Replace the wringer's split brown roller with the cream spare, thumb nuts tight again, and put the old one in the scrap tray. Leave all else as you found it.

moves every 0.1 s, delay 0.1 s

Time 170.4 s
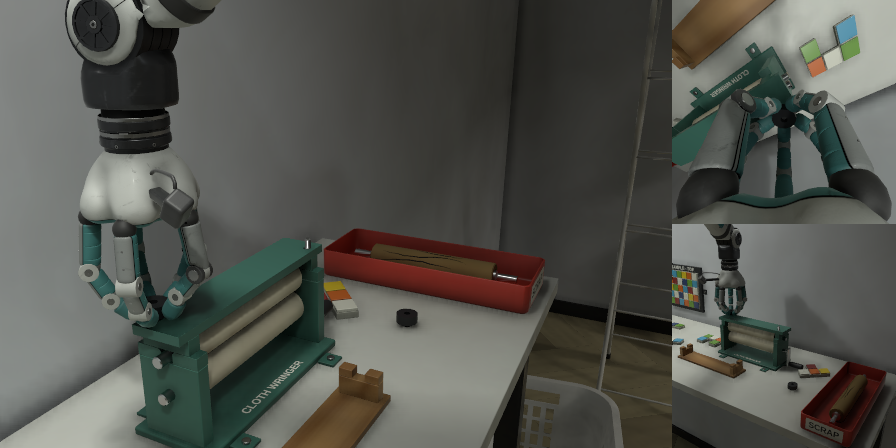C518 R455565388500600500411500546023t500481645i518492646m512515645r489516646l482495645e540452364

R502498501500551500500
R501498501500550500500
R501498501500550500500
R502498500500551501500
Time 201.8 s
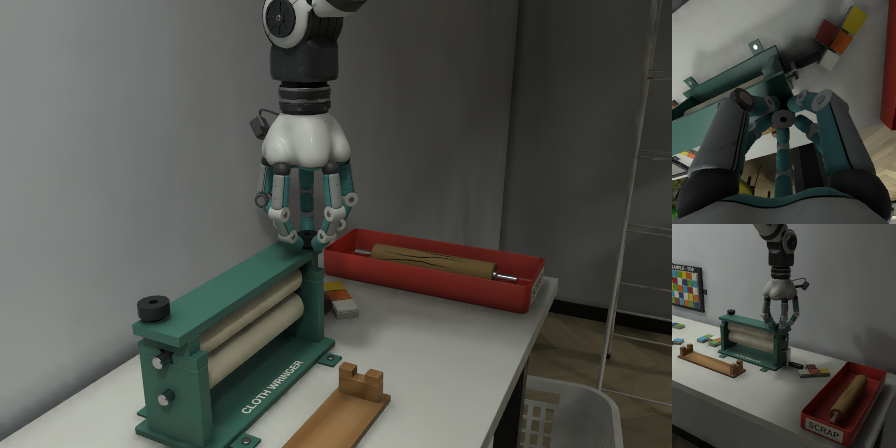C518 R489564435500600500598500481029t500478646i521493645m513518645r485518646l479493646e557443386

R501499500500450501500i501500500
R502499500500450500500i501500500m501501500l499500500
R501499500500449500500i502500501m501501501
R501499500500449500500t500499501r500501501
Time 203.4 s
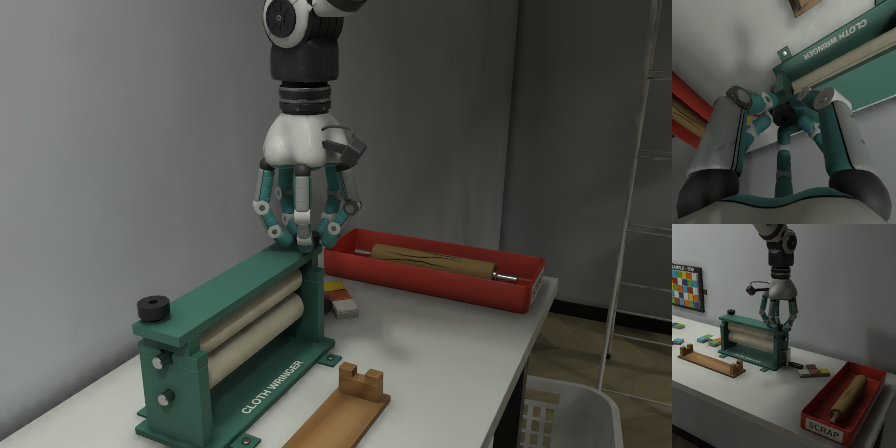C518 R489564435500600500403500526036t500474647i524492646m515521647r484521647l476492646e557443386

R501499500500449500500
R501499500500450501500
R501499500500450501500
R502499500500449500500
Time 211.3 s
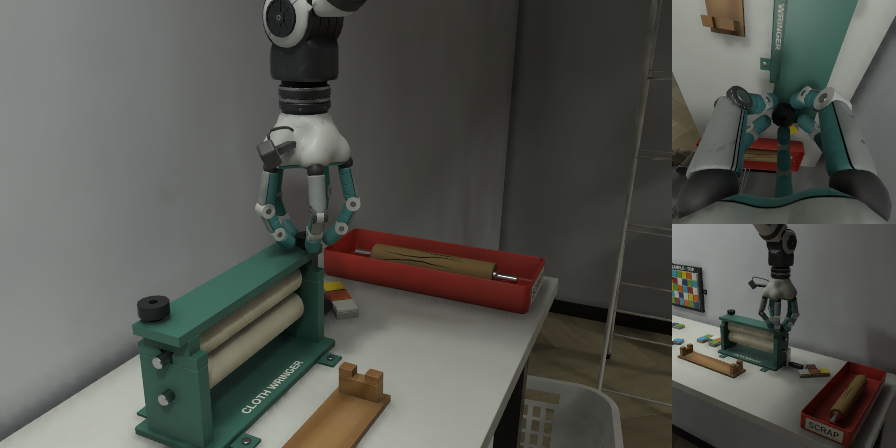C518 R489564435500600500463500593035t500474647i524492646m515521647r485521647l476492646e557443386

R501499499500449500500
R501499500500449500500
R501499500500449500500
R501499500500450500500
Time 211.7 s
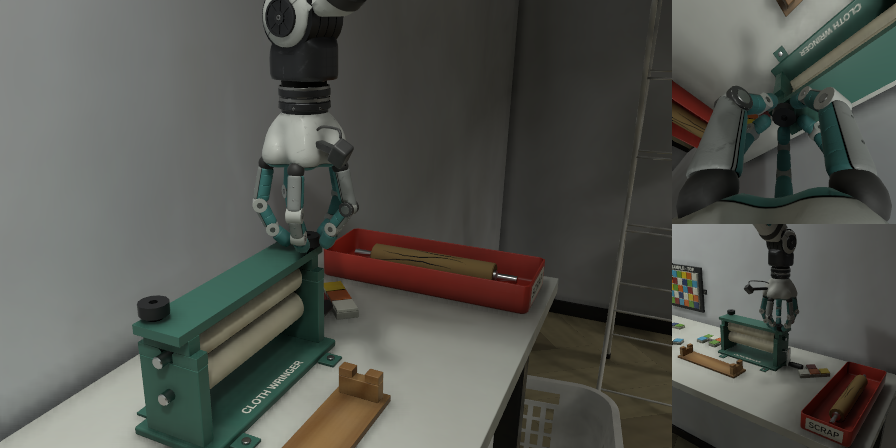C518 R489564435500600500409500540035t500474647i524492646m515521647r485521647l476492646e557443386

R501499500500450501500
R501499500500451501500
R501499500500461500500
R501499499500480500500
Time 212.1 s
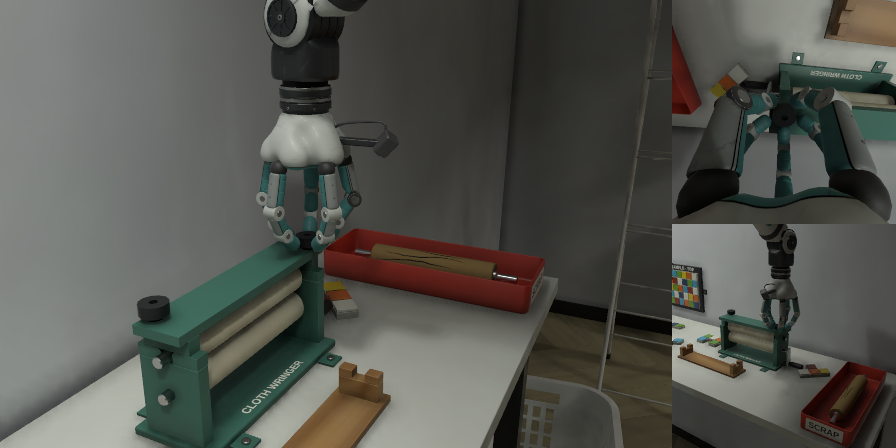C518 R489564435500600500405499469035t500474647i524492646m515521647r485521647l476492646e557443386

hold
hold
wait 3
R501500500
hold
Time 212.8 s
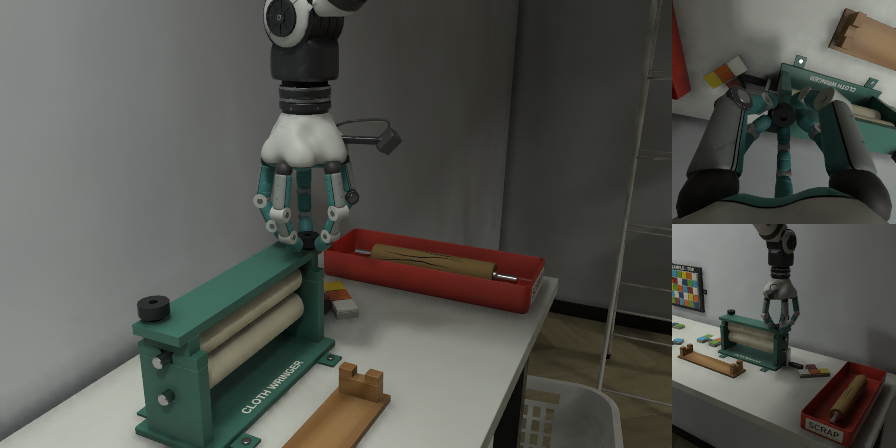C518 R489564435500600500409500459035t500474647i524492646m515521647r485521647l476492646e557443386

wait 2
R502499500t500503500i497501500m498498500r502498500l503501500
R502499500500501500500t500505500i496502500m497496500r503496500l504501500
Rt500505500i495502500r503496500l505501500
R501499500500503500500t500505500i495502500m497496500r503496500l505501500
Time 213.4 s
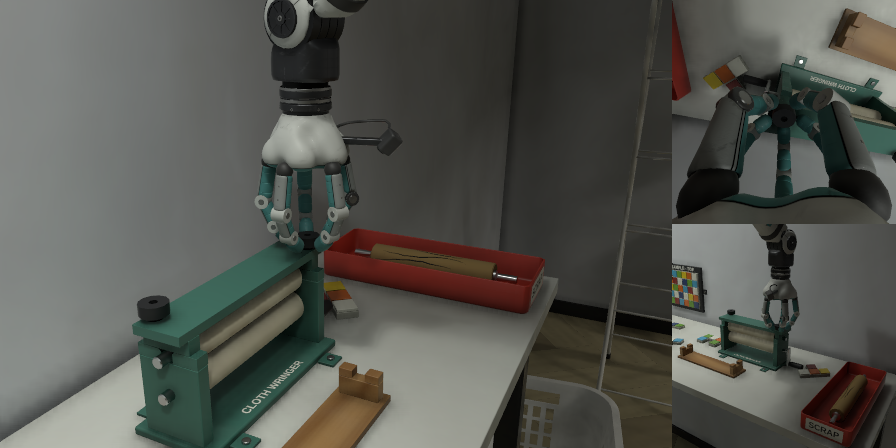C518 R489565435500600500408500460031t500477647i523493647m514519647r486519647l477493647e557443386

R501499500500514500500t500504498i495502497m496495497r503496497l505502497
R501500500500527500500t500509494i487504492m491488492r508489492l513504492
R501500500500539500500t500515491i480507487m486482486r513482487l520507487
R501499500500547500500i480507487m486482486r513482487l521507487
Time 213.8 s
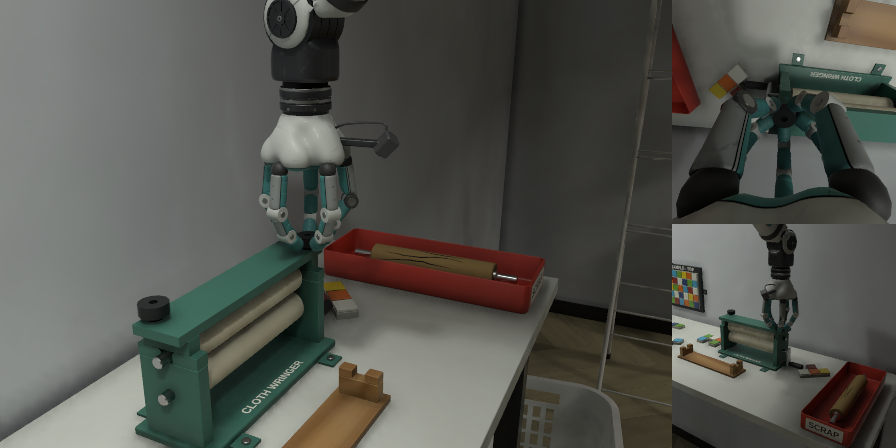C518 R489565435500600500402500480025t500480646i519494646m513516646r488516646l481494646e557443386

R501498500500550500500t500514492l520507488
R501498500500550500500i480506488m485483487r512483488
R501498500500551500500
R501498500500551500500
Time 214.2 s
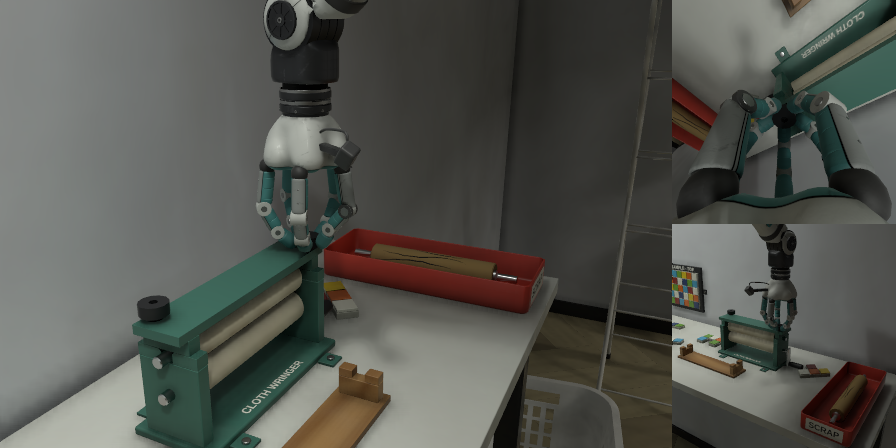C518 R489565435500600500414500551023t500481645i518494645m513515646r489516645l482494645e557443386

R501498500500551500500
R501498500500551500500
R501498501500550500500
R501498501500550500500
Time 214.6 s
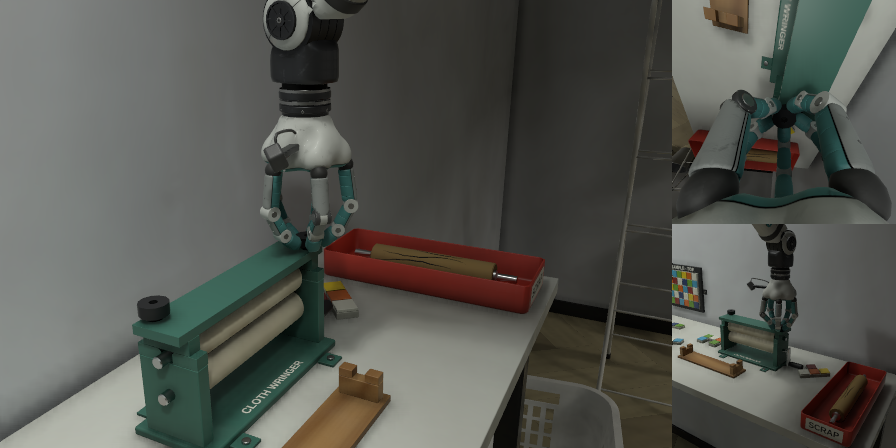C518 R489565435500600500475500597023t500481645i518494645m513515646r489516645l482493645e557443386

R501498500500551500500
R501498500500551500500
R501498500500551500500m484484487
R501498501500551500500
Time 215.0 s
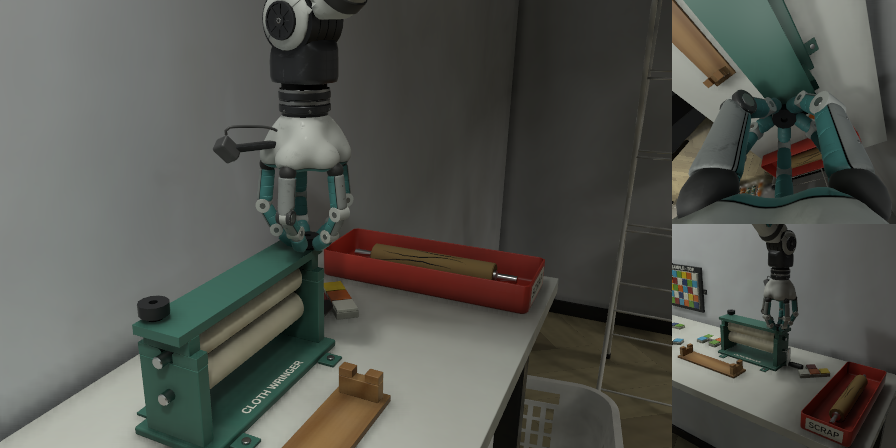C518 R489565435500600500549500587023t500481645i518494645m513515646r489516645l482494645e556443386

R501498501500550500500i481508488m482485487r510482488l520505488
R501498501500544500500
R502498500500526500500t500515492i483511489m480487487r507480488l520501489
Ri486515489m480489487r504478488l522497488
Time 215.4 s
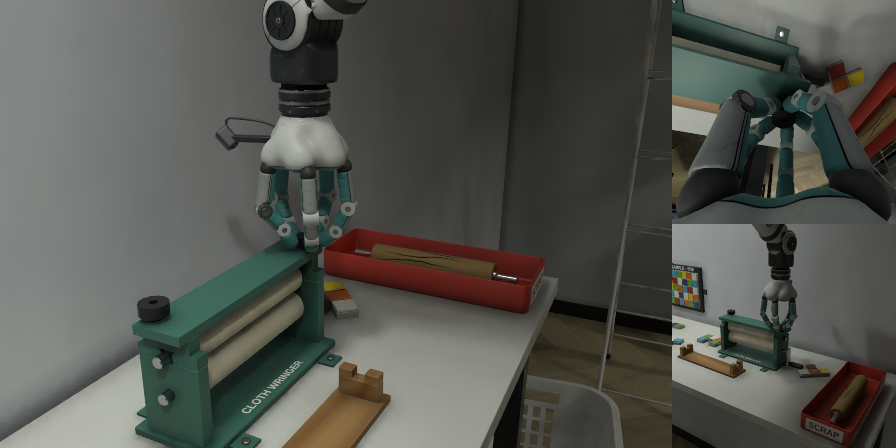C518 R489565435500600499594500533023t500481645i515489644m514513645r493518645l480499645e556444386

Ri487517490r502477488l523494488
Ri487518489m479490488r502476488l523493488
Rt500510495i490510493m488491493r504485493l515499493
Rt500503499i498503499m497498499r501496499l504500499
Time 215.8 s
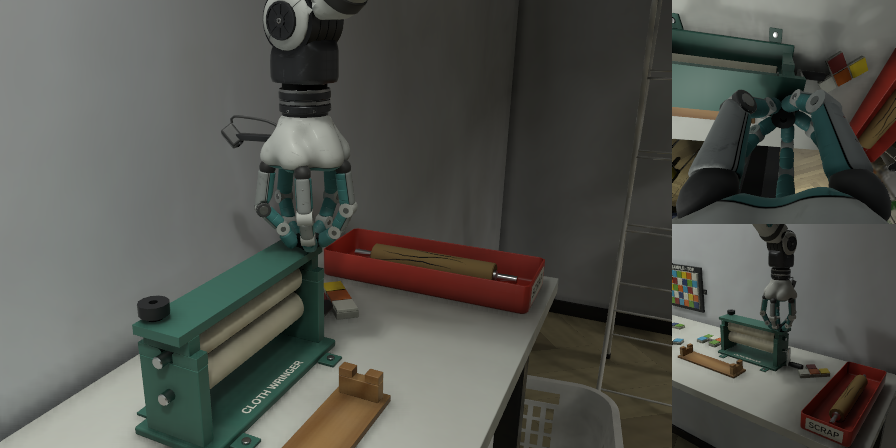C518 R489565435500600500596500527022t500481645i515489645m514513645r493518645l480498645e557443386

R501498500500500500500t500500499i500499500m501500500r500501500l500501500
Rt500500499l499500500
R501499500500499500500t500500499i500500499m500500499r499500499
Rt500499499i501501499m500501499r499500499l499499499
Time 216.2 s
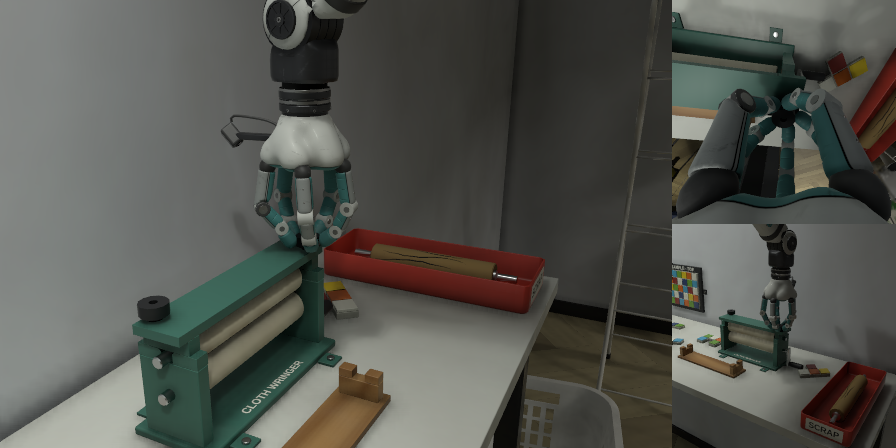C518 R489565435500600500596500527026t500479646i516487645m516514646r493520646l479499646e557443386

R501496500t500497499i504500499m502503499r497503499l497498499
R501486500t500491500i511501500m504509500r492506500l492495500
R504476497t500488501i515500501m505512501r489508501l490493501
R513469491t500487502i515500502m505513502r489508502l489492502
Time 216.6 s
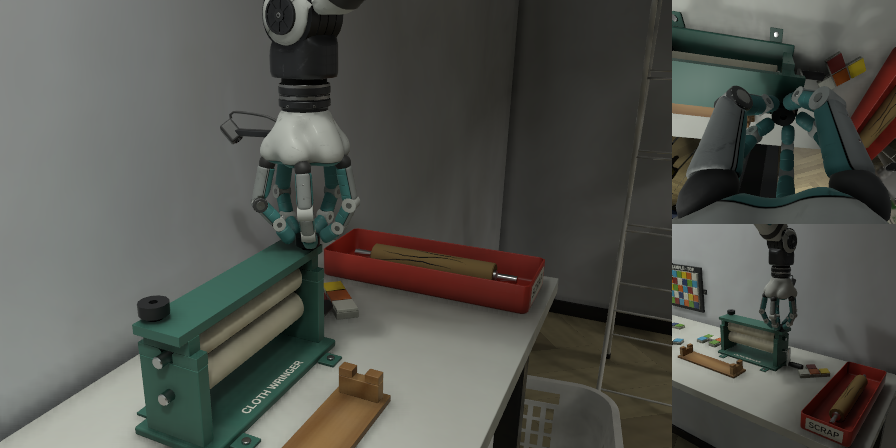C518 R489562435500600500596500528033t500475645i520488644m517517645r490522645l476497645e557442385

R523466484t500488501i514499502m506512501r490509502l489493501
R533468478t500489501i512498501m506511501r491509501l488494501
R537473474500501500500t500489500i512497500m507511500r492510500l488495500
R537478474t500489500i512497500m507510500r492510500l488496500
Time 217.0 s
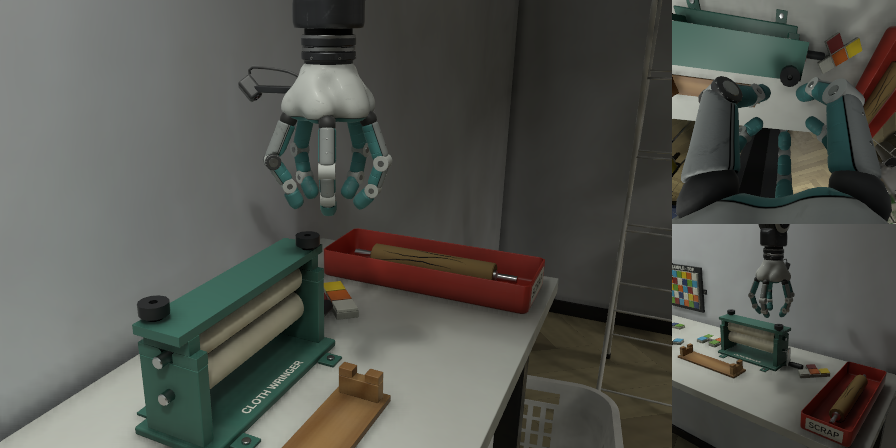C518 R498549429500600500596500528063t500460647i537487646m524531646r478532647l463488647e566429379

R533482477500501499500t500489500i512497500m507510500r493510500l489496500
R525486483t500489500i512496500m507510500r493509500l489496500
R516491489t500488500i512496500m507510500r493509500l489496500
R508495495t500488500i512496500m507510500r493509500l489496500
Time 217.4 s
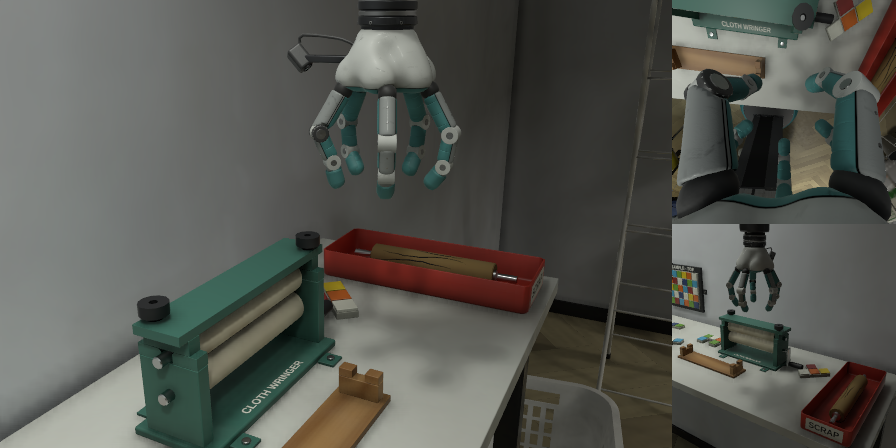C518 R512541419500600501596500526091t500446647i551484646m532543647r469543647l449484647e578418370

Rt500492500
hold
hold
Rr499501500
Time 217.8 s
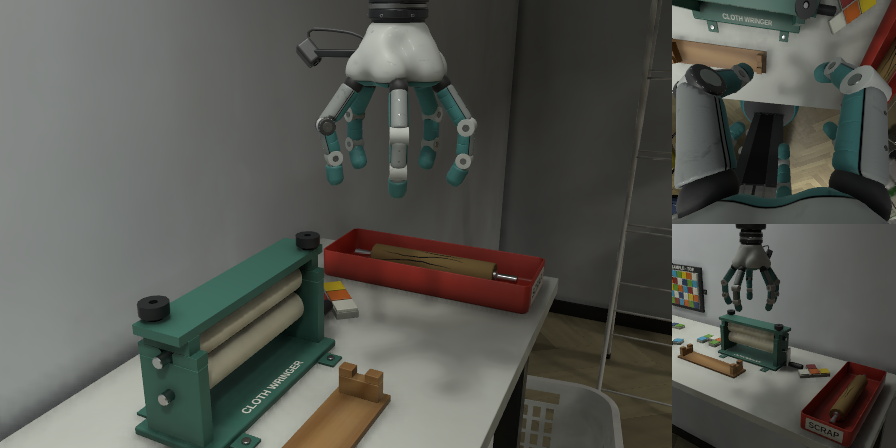C518 R514540418500600500596500527113t500435647i562480646m538552647r463552647l439480647e579416369

hold
hold
hold
hold
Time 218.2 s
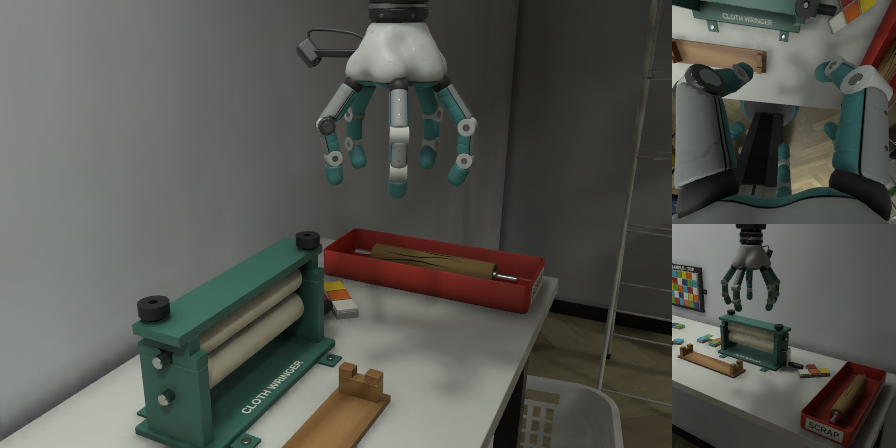C518 R514540418500600500596500527114t500435647i562480646m539553647r462553647l438480647e579416369

hold
hold
hold
hold
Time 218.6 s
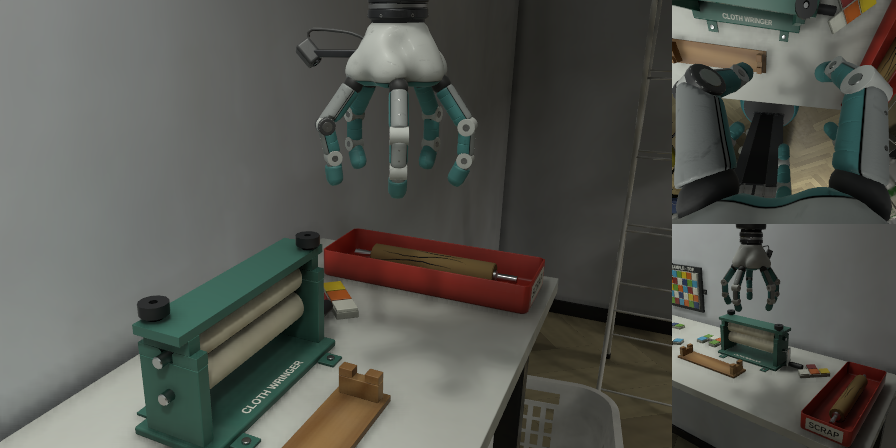C518 R514540418500600500596500527114t500435647i562480646m539553647r462553647l438480647e579416369

done
